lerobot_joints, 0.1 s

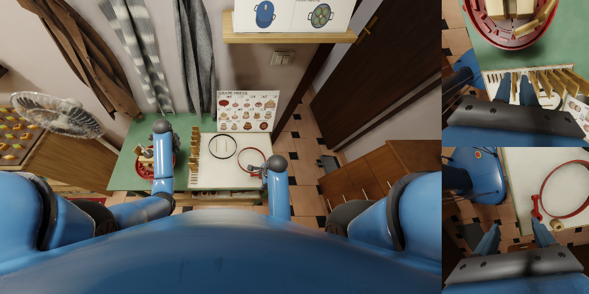R joints 1 -17 126 0 -108 91, 321 -219 176, 0 0 -100, 100 -3 0, 67. L joints 5 9 102 0 -111 -111, 482 255 198, 0 1 -100, 96 -27 0, 22. Torso joints 787. Base. Head 0 61. Camera 96 0 936, 49 0 -87, 0 -100 0
{"right_j1.pos": 0.9, "right_j2.pos": -17.3, "right_j3.pos": 125.6, "right_j4.pos": 0.2, "right_j5.pos": -108.4, "right_j6.pos": 90.6, "right_grip.pos": 71, "left_j1.pos": 5.5, "left_j2.pos": 9.2, "left_j3.pos": 102.4, "left_j4.pos": -0.4, "left_j5.pos": -111.4, "left_j6.pos": -111.2, "left_grip.pos": 23, "t1.pos": 787.5, "forward.pos": 0.0, "left.pos": 0.0, "turn_left.pos": 0.0, "pan.pos": 0.0, "tilt.pos": 60.7}

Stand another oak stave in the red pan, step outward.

{"right_j1.pos": 0.9, "right_j2.pos": -17.2, "right_j3.pos": 125.6, "right_j4.pos": 0.2, "right_j5.pos": -108.4, "right_j6.pos": 90.6, "right_grip.pos": 71, "left_j1.pos": -1.2, "left_j2.pos": 4.4, "left_j3.pos": 106.7, "left_j4.pos": 0.2, "left_j5.pos": -111.2, "left_j6.pos": -95.1, "left_grip.pos": 23, "t1.pos": 787.5, "forward.pos": 0.0, "left.pos": 0.1, "turn_left.pos": 0.0, "pan.pos": 0.0, "tilt.pos": 60.7}
